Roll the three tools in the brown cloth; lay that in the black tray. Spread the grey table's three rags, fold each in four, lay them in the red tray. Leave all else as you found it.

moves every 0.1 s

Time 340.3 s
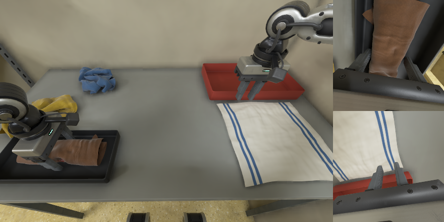C549 R562579333500600500400500499028e611515281 L424603296500600500503500400081e372530249 E500549

hold
hold
L501495500
L501490500
L500486500
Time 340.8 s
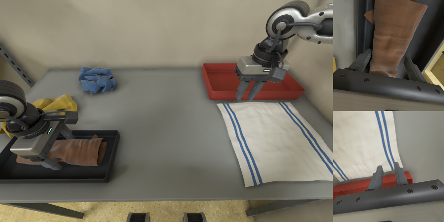C549 R562579333500600500400500499028e611515281 L424601296500600500503500400081e372530248 E500549

L500484501
L501483501
L501483501
L501483500
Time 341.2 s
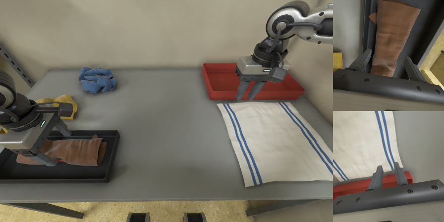C549 R562579333500600500400500499028e611515281 L424594296500600500503500400081e372529247 E500549

L502484501500500500497
L505485503
L510486505500500500493e504492512
L518486508e506489521
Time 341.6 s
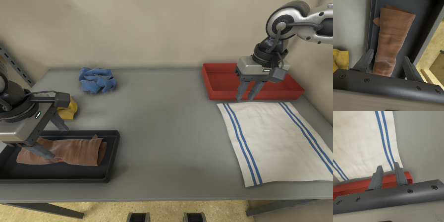C549 R562579333500600500400500499028e611515281 L426587297500600500502500400071e372527250 E500549

L524486510500500500492e510489529
L529487512e514487534
L532488513500500500492e515487535
L532488513e519488535
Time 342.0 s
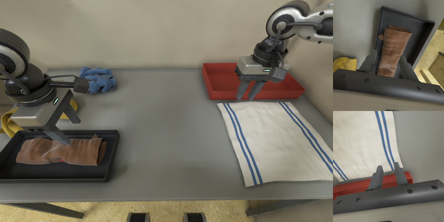C549 R562579333500600500400500499028e611515280 L438581302500600500502500400055e378521263 E500549

L531489512500500500495
L526491510
L520493508
L511496505
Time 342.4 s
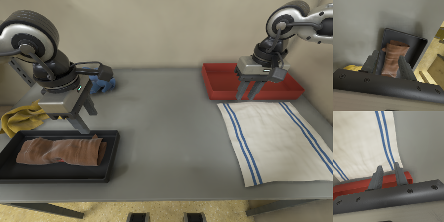C549 R562579333500600500400500499028e611515281 L449577306499600500503500400050e385517275 E500549

hold
hold
hold
hold
B500500499
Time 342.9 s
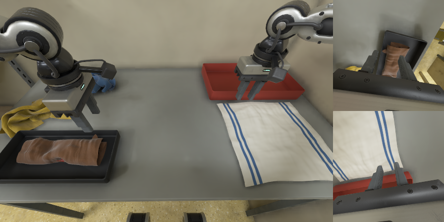C549 R562579333500600500400500499028e611515281 L450577307500600500503500400050e385517275 E500549

B500500490
B500500473
R501500500 B500500455
R502500499 L501499500 B500500443
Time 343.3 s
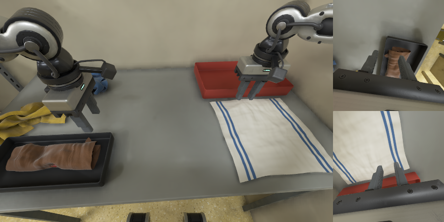C549 R562579333500600500400500499028e611515280 L450577307500600500502500400050e386517275 E500549

L501499500 B500500439
B500500442
B500500453
B500500469
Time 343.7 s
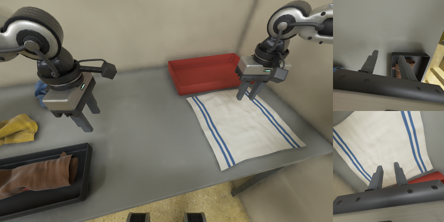C549 R562579333500600500400500499028e611515280 L450577307500600500502500400050e385517275 E500549

R499500501 B500500487
R498500501 L499501500
hold
hold
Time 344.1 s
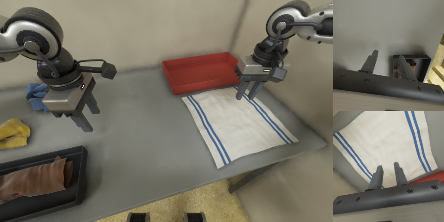C549 R562579333500600500400500499028e611515280 L450577307500600500503500400050e386517275 E500549

hold
R505501501500504500500 L507500502500499500497
R509501503500509500500 L513501504500498500495
R514502504500513500500 L519501505500498500500
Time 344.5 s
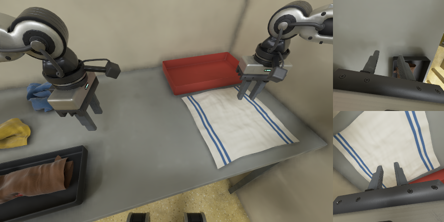C549 R564579333500600500400500505028e612515280 L453577308500600500504500400045e388517278 E500549

R516503505500515500500 L521501506500497500497
R517503506500516500500 L524501507500497500500
R518503506500517500503 L526502507500497500497
R519503506500518500500 L527502507500497500500
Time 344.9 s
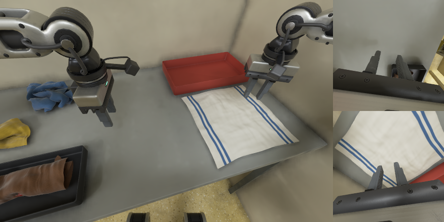C549 R571581336500600500404500528029e613517278 L463578311499600500508500400039e395516286 E500549

R519503505500518500500 L528502507500496499497
R518503505500518500500 L529502508500496499500
R517503505500518500500 L530502508501497500500e527495517
R515504505500517500500 L530502508501497500500
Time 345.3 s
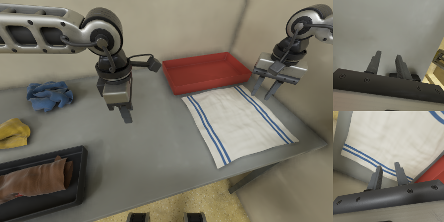C549 R579582338500600500415500553031e615518276 L475579314500600500513500401036e406515294 E500549

R514504505500515500500 L529503508500497500500
R512505504500514500500 L530504508500497499500
R510507503500514500500e500499500 L532506508500497500497
R509509503500514500500 L536509508500497500500
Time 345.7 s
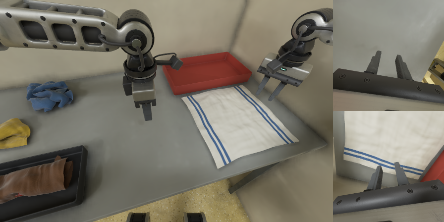C549 R584584340500600500429500570031e615518276 L488580317500600500518500402034e419515300 E500549

R509509503500514500500 L538511507500497500500
R509511503500513500500 L539513507
R509512503500513500500 L540515507501498499500
R508512503500513500500 L541516507501497499500
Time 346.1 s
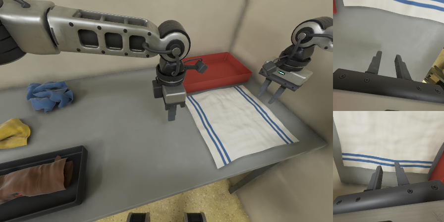C549 R588589341500600500444500583031e615520276 L504586321500600500521500402033e435519305 E500549

R507512502500513500500 L541517507500497500497
R507513502500512500500 L539516506500498500500
R507512502500511500500 L537516505500498500500
R506511502500510500500 L534515505501498499500
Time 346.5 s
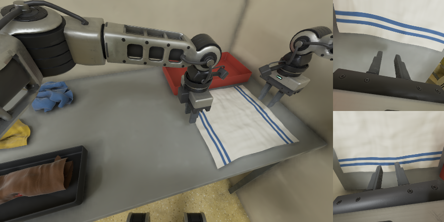C549 R591594342500600500460500592031e615522277 L521593323499600499525500403030e453525306 E500549

R505510501500509500500 L531513504501498499500
R504508501500508500500 L526510504
R504506501501506500500 L520508503500499500500
R503504501 L511505502500499500500
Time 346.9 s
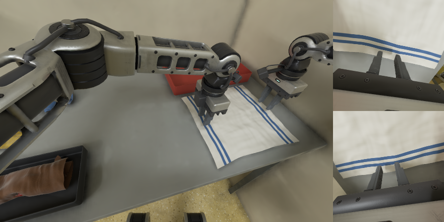C549 R593598343500600500471500596031e615523277 L533598325500600500527500404030e465529303 E500549

R501502500500501500500
hold
hold
R500503500 L500504500
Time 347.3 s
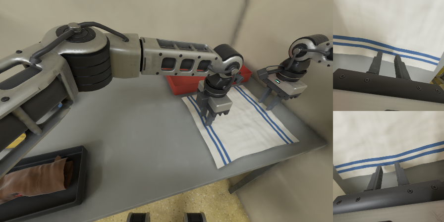C549 R593598343500600500472500596031e615524277 L533598325500600500528500404030e466530303 E500549

R500507500 L500508500
R499511500 L500511500
R499512500 L501512499
R500511500 L501511499
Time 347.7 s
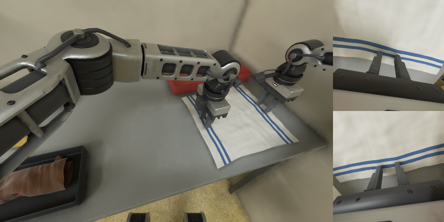C549 R593602343500600500472500596031e615525278 L534602325500600500528500404030e467532303 E500549

R500509500 L500510499
R500506500 L500506500
R500504500500500500497
R500503500500500500496
